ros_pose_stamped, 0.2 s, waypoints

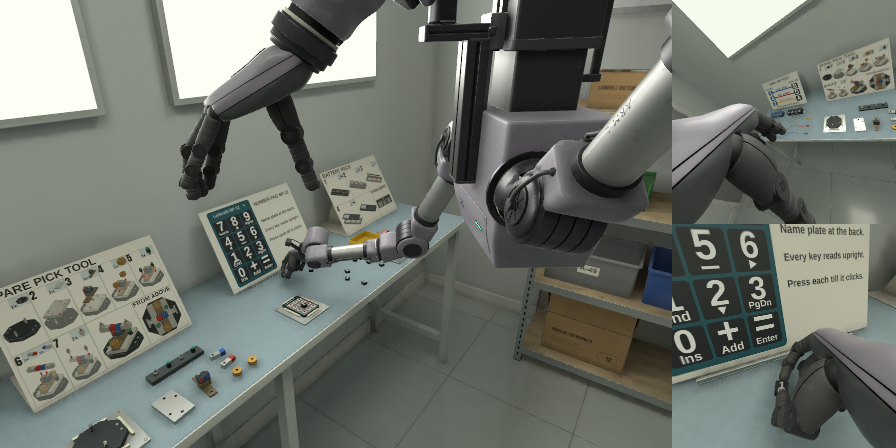R 561 -524 25, 48 19 -85, 23 -97 -8, 4, tips 15 32 108, 22 58 110, 5 44 66, -12 41 59, -27 38 53. L 411 317 631, 0 0 -100, -100 0 0, 96, tips 15 12 123, 26 -105 124, 5 -106 125, -16 -106 122, -40 -102 103. Base. Camera 306 742 759, 5 -92 -39, -100 -4 -3
right_pose: {position: {x: 0.5608, y: -0.5241, z: 0.0250}, orientation: {x: -0.958, y: -0.101, z: -0.260, w: 0.071}}
right_gripper: {position: 0.0041}
right_thumb: {thumb_x: 0.0154, thumb_y: 0.0321, thumb_z: 0.1082}
right_index: {index_x: 0.0219, index_y: 0.0585, index_z: 0.1099}
right_middle: {middle_x: 0.0050, middle_y: 0.0440, middle_z: 0.0658}
right_ring: {ring_x: -0.0115, ring_y: 0.0408, ring_z: 0.0588}
right_little: {little_x: -0.0273, little_y: 0.0384, little_z: 0.0531}
left_pose: {position: {x: 0.4110, y: 0.3167, z: 0.6309}, orientation: {x: 0.707, y: -0.707, z: 0.000, w: 0.000}}
left_gripper: {position: 0.0960}
left_thumb: {thumb_x: 0.0150, thumb_y: 0.0120, thumb_z: 0.1231}
left_index: {index_x: 0.0259, index_y: -0.1054, index_z: 0.1244}
left_middle: {middle_x: 0.0050, middle_y: -0.1062, middle_z: 0.1253}
left_ring: {ring_x: -0.0161, ring_y: -0.1064, ring_z: 0.1217}
left_little: {little_x: -0.0397, little_y: -0.1021, little_z: 0.1032}
base: {forward: 0.0000, left: 0.0000, turn_left: 0.000}

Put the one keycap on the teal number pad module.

right_pose: {position: {x: 0.5416, y: -0.4830, z: 0.0360}, orientation: {x: -0.952, y: -0.156, z: -0.250, w: 0.082}}
right_gripper: {position: 0.0000}
right_thumb: {thumb_x: 0.0158, thumb_y: 0.0350, thumb_z: 0.1069}
right_index: {index_x: 0.0219, index_y: 0.0553, index_z: 0.1085}
right_middle: {middle_x: 0.0050, middle_y: 0.0439, middle_z: 0.0661}
right_ring: {ring_x: -0.0115, ring_y: 0.0421, ring_z: 0.0591}
right_little: {little_x: -0.0273, little_y: 0.0391, little_z: 0.0535}
left_pose: {position: {x: 0.4106, y: 0.3168, z: 0.6305}, orientation: {x: 0.707, y: -0.707, z: 0.000, w: 0.000}}
